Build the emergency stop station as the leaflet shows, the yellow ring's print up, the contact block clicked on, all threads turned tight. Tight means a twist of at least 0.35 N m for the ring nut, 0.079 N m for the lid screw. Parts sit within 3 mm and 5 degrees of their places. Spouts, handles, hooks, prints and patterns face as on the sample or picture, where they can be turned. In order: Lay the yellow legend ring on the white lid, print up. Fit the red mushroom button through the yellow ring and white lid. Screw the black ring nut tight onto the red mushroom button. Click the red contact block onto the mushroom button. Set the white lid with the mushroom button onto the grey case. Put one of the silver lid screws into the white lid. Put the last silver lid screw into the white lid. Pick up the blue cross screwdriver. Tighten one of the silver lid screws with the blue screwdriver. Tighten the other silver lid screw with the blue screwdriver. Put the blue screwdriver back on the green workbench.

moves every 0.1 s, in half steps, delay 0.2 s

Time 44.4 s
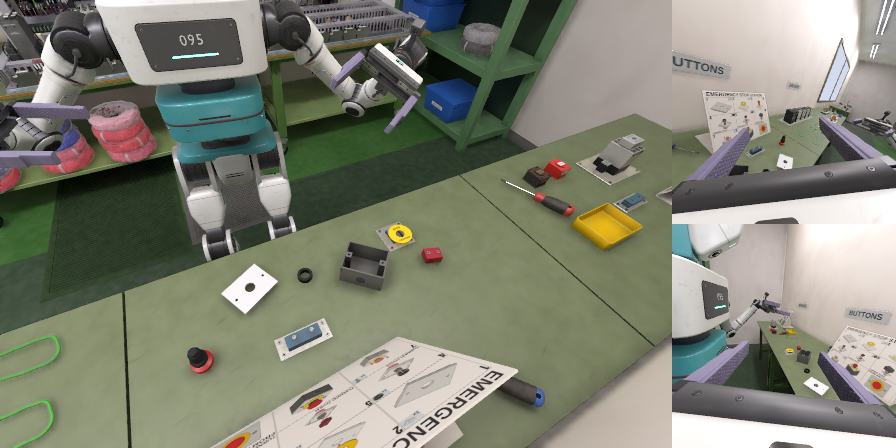C549 R380580374599507513512505401128e304617427 L515572390450507414420458543128e521621494

hold
R500494500 L500494500
R500480500e500482498 L500480500e502480500
R500464500e500464500 L500464500e500464500
R500456500e500456500 L500456500e500456500
R500458500e500458500 L500458500e500458500
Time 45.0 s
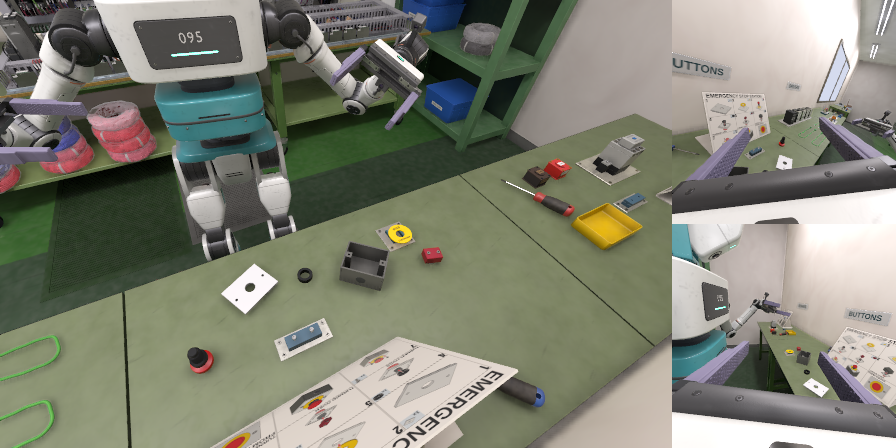C549 R380575374599507513512505401128e303613426 L515567390450507414420458543128e522617494

R500466500e503462504 L500468500e494464501
R500484500e503478504 L500484500e494480501
hold
R500500500
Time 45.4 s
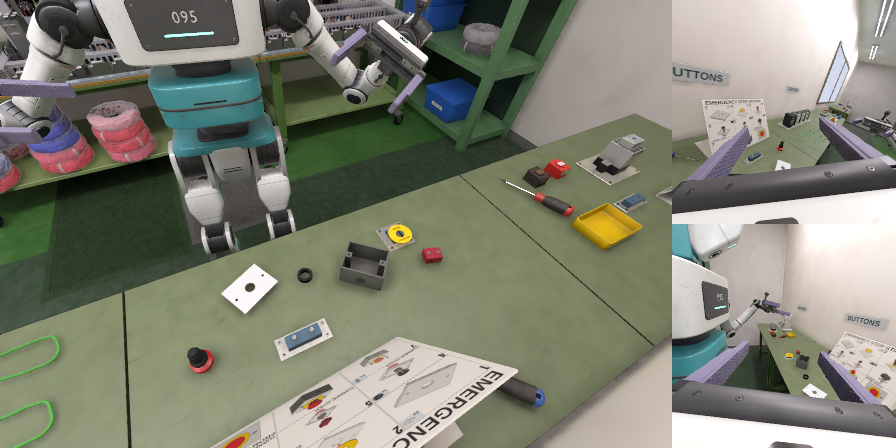C549 R380569374599507513512505401128e304606427 L515560391450507414420458543128e521609494

L500498500
hold
hold
B499500506
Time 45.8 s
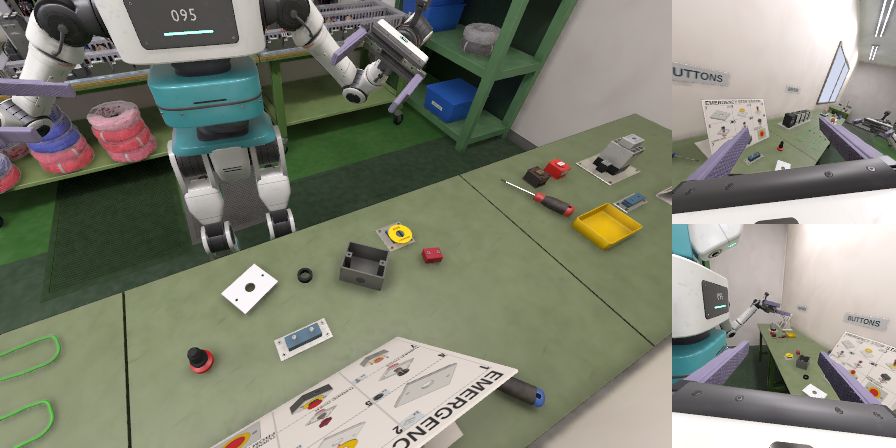C549 R380569374599507513512505401128e304606427 L515560391450507414420458543128e521610494

B498500518
B496500533
R502500500 L502500502 B494500546
B492500557
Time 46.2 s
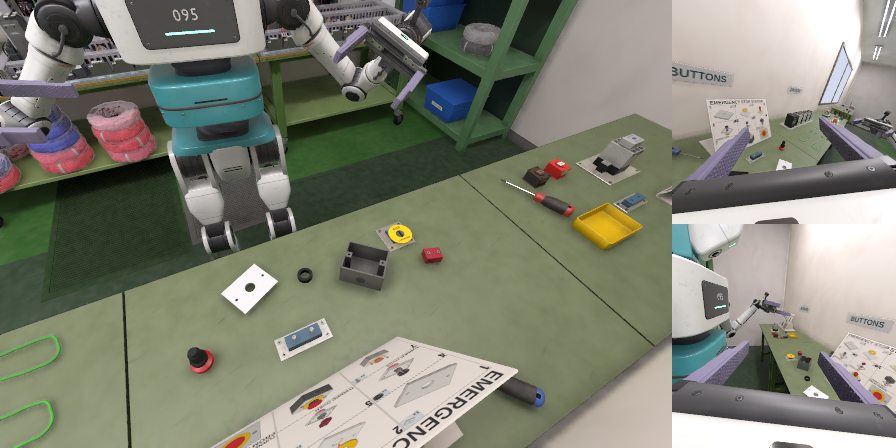C549 R385569373598507518518505402128e306606422 L518560397455507411418458539128e520610500

L501500504 B492499565
R502498502 B491499570
L500500500 B491499572
R500500500 B491500571
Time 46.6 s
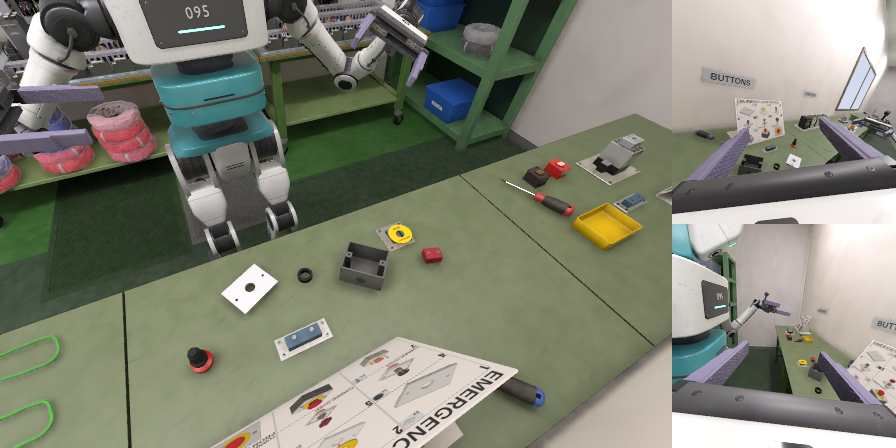C549 R403569373593507536536505407128e316606406 L529561422473507404412458522128e510610524

B492500566
B493500558
B494499548
B495499535
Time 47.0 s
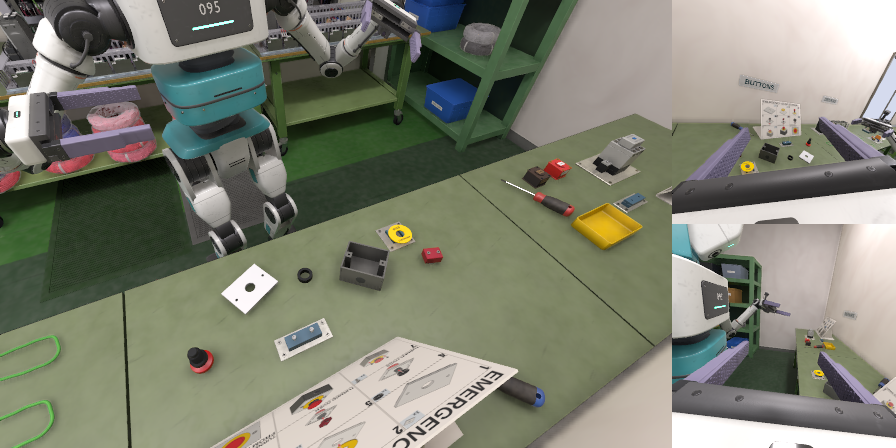C549 R421569377584507554554505416128e329606391 L535561451493507401409458504128e496610546

R498500500 L499500496 B497500521
B501500510
R498500498 B511500513
R500500498 B526501528
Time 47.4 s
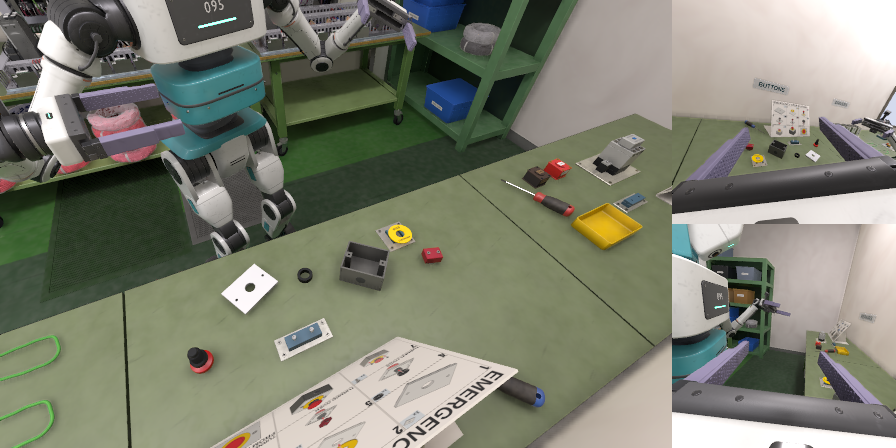C549 R427568379579507561560505420128e335606386 L536560461500507400409458497128e490610553

R506502497 L504502497 B541502545
B551503557
B555503561
L500500502 B552502558
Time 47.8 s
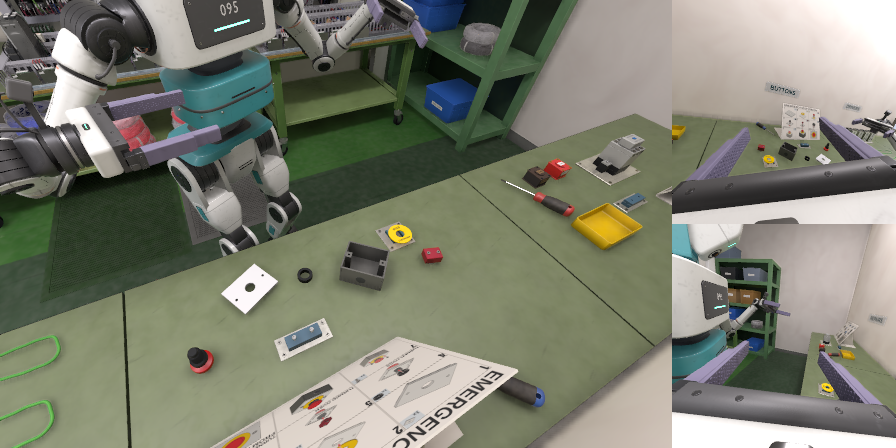C549 R452569372572507570569505428128e359606369 L549560467512507401410458486128e492610553

B543502548
B530501534
L496498501 B514501516
R494498501 L496498499 B508500498
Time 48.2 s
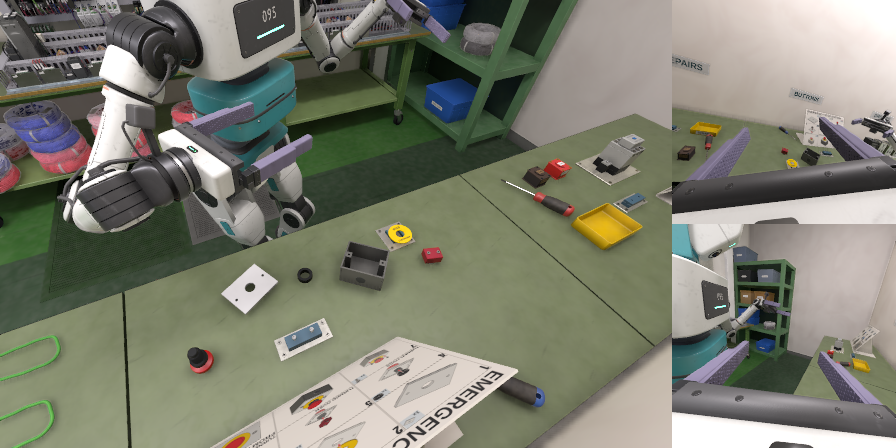C549 R483569368560507580580505440128e391606350 L565561476527507404413458473128e495610553

B517500482
B534499469
R507504495 L509504492 B548498460
B554498456
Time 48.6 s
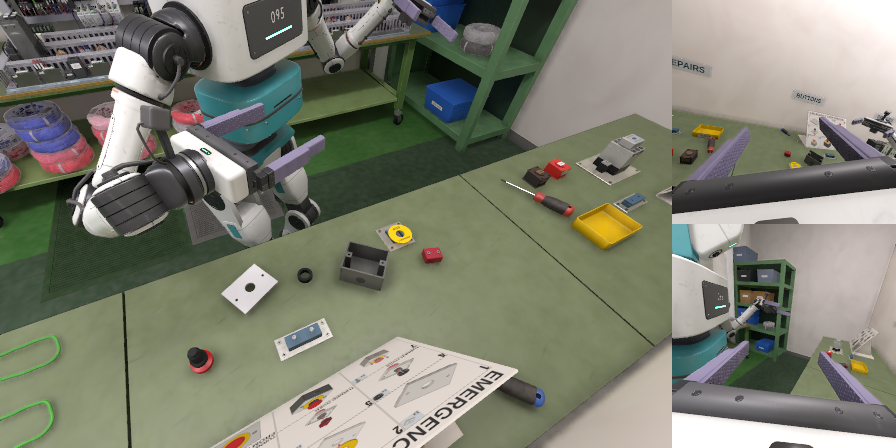C549 R485568363564507577577505436128e393606349 L572560467523507403412458477128e507610547

B554498456
B548498460
B537499469
B522500482
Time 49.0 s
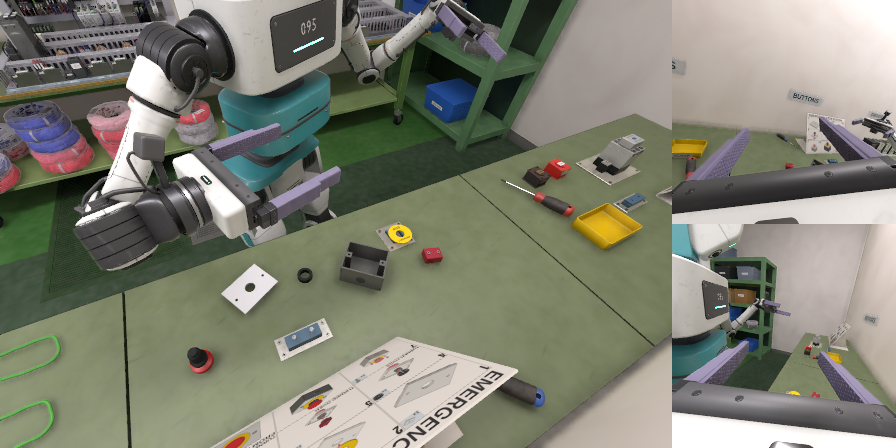C549 R492569345573507568568505426128e399606344 L592561436510507401410458488128e538609525

B506500491
L497498507 B494500487
B486500471
B481500454
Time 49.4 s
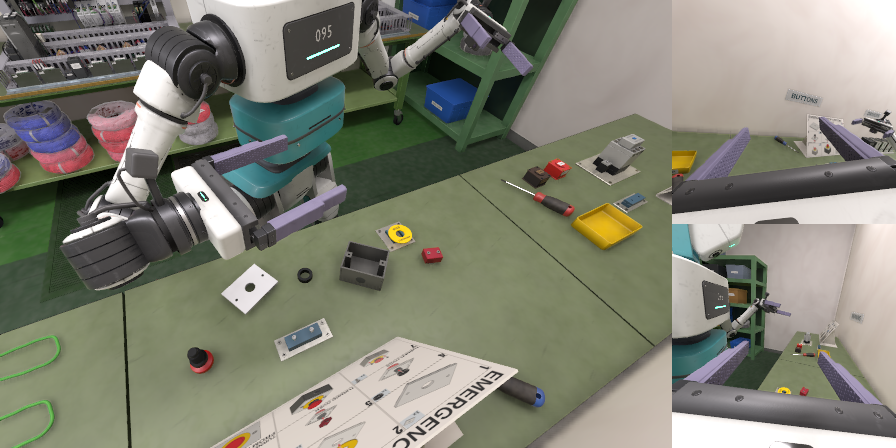C549 R491569341576507564564505423128e399606344 L596561427505507400409458493128e545609518

R498500498 L497500496 B477501442
B476502436
B476502435
B478501440
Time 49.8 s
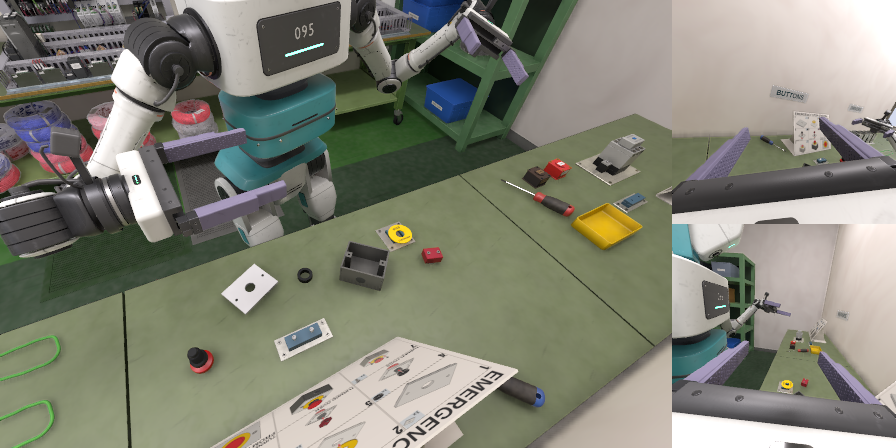C549 R468569344586507551551505414128e377606363 L585560413488507401409458508128e550610511

B481501451
B487501466
L504500501 B494500483
R504500499
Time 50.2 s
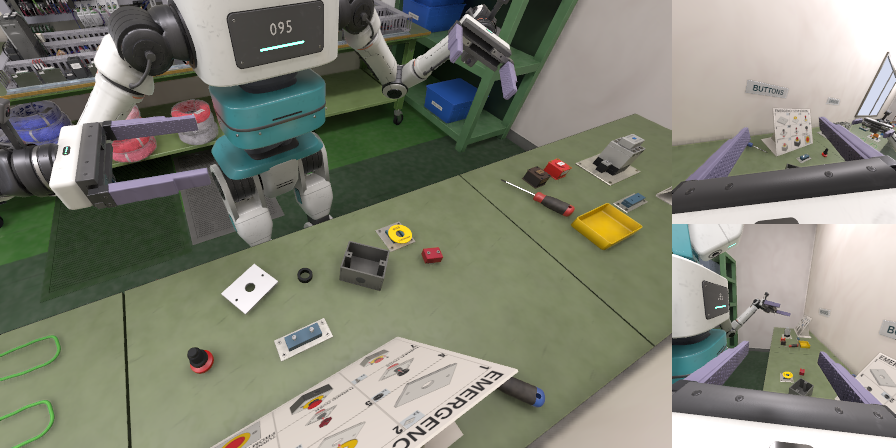C549 R447568351593507537537505407128e361606383 L573560401474507404412458521128e554610503

R504502497 L502502500
R502500500 L500500502
hold
hold
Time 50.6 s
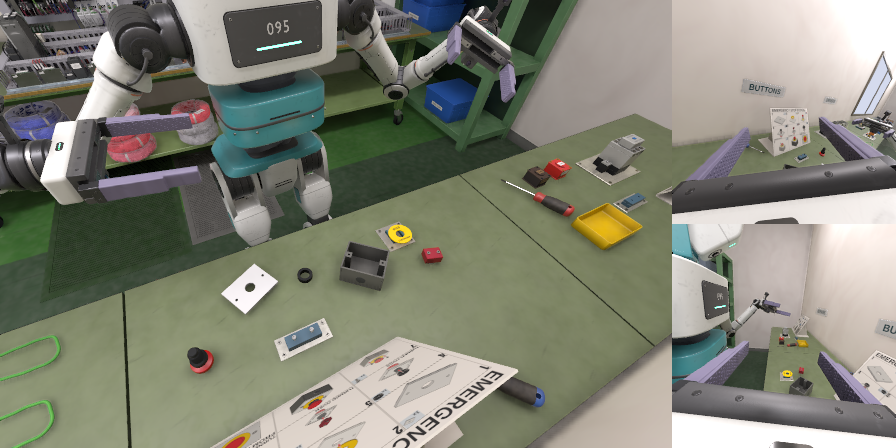C549 R447569351593507537536505407128e360606383 L574560400473507404412458522128e554610502

hold
L497512496504500497500
L493528493505500493500
L486548486509502490500
L479564483510502488460
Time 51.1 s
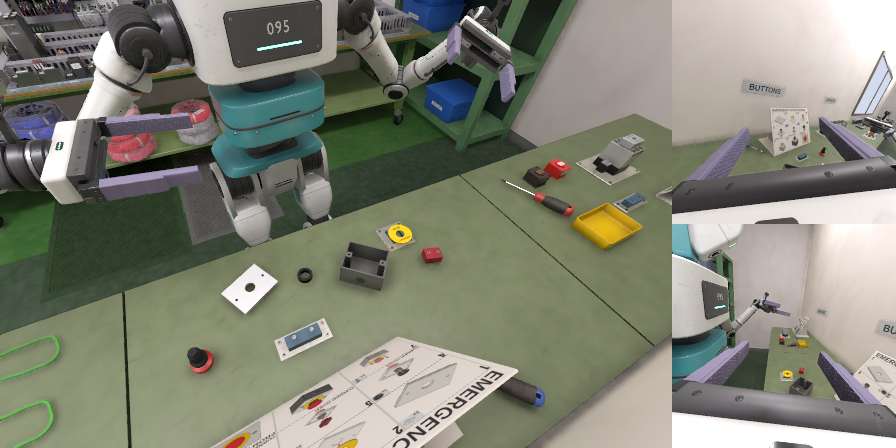C549 R447568351593507537536505407128e360606383 L573562400473509404411459521128e554610503

L476582478516502483460
L472596476519504481460
L470604475523506478500
L470608475526506473476
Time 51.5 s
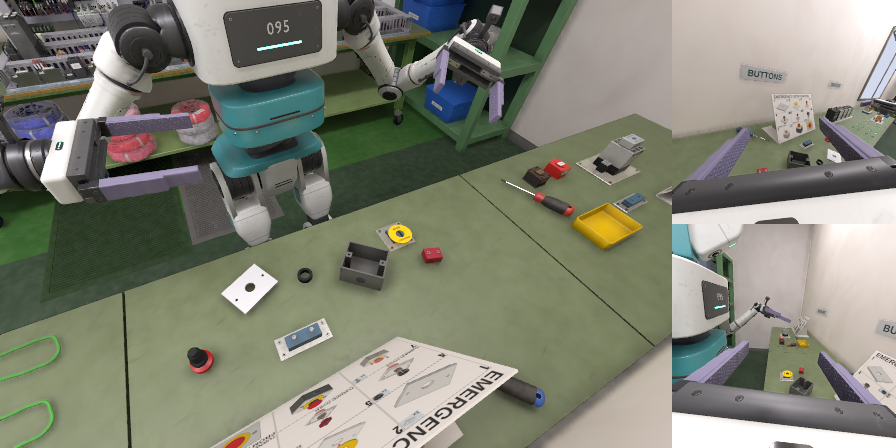C549 R447568351593507537536505407128e360606384 L568578395473521406408467519120e550611505

L468608477528506473500
L468608477526508475500
L470608477526510475500e511496494
L472608476524510476500e512500486
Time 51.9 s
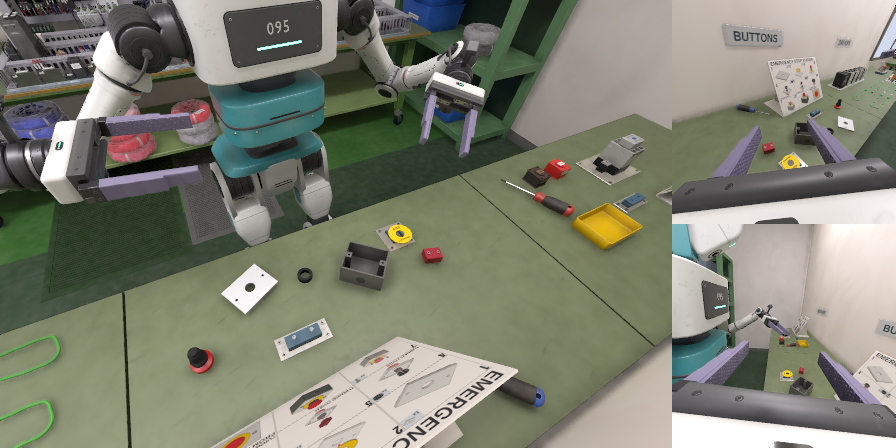C549 R447568351593507537536505407128e360606383 L561601390475543413404481519085e550610507

L472606476523508480500e509506482
L472600478519508483500e504510477
L476588480516506485500e498514476
L481576481513504490500e492516475
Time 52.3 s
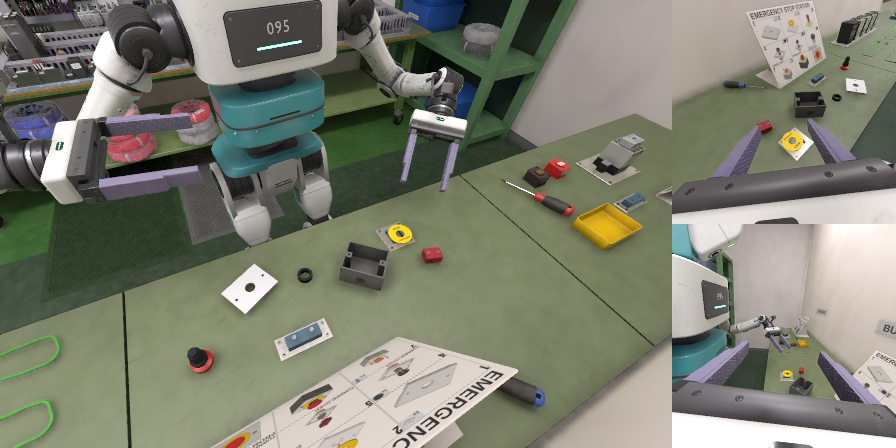C549 R447569351593507537536505407128e360606384 L555625385478561424403494524085e552611503

L485562480509504492500
L487550484505504495500
L492536487504502497500
L494524491504500497500
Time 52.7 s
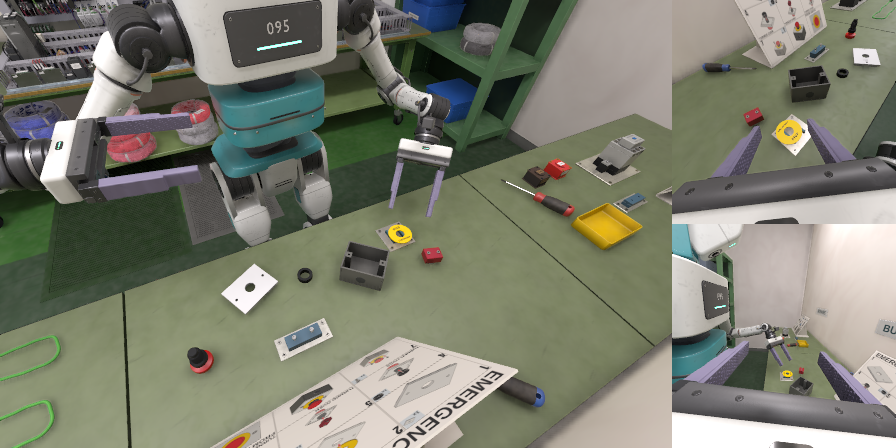C549 R447568351593507537536505407128e360606384 L551641380480569430404499527085e550614498

L497512494
hold
hold
hold
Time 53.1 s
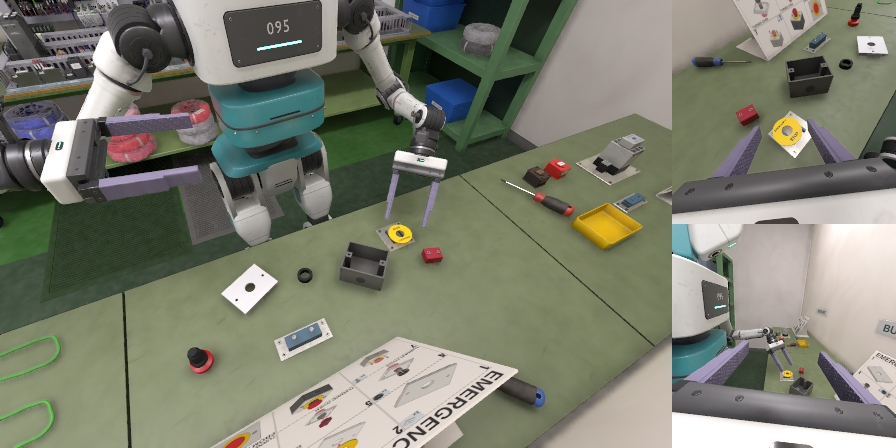C549 R447568351593507537536505407128e360606384 L550645378481571432404500528085e550615496

hold
L495508495
L490518489
L492526485
L494526487
L496520488
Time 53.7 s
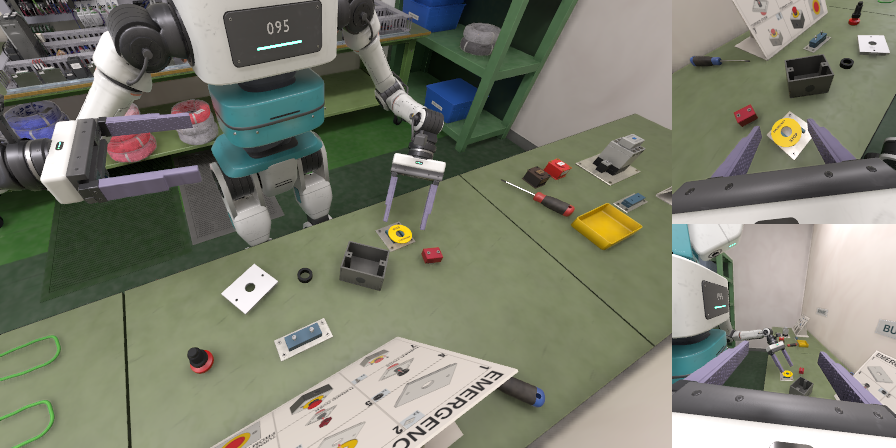C549 R447568351593507537536505407128e360606384 L548648377480571432404500528085e548616495

L497514492
L499508496
hold
L500500500
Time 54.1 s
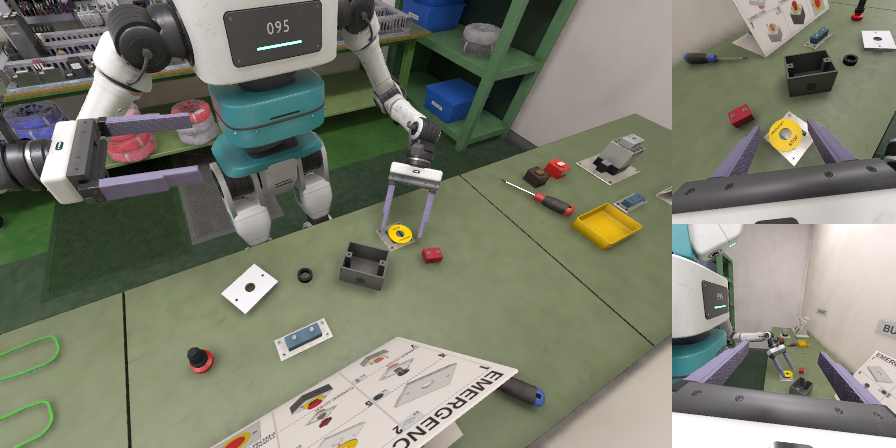C549 R447568351593507537536505407128e360606384 L548652375480571432404500528085e547617493

L500500500500500500474
hold
hold
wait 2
L500500500
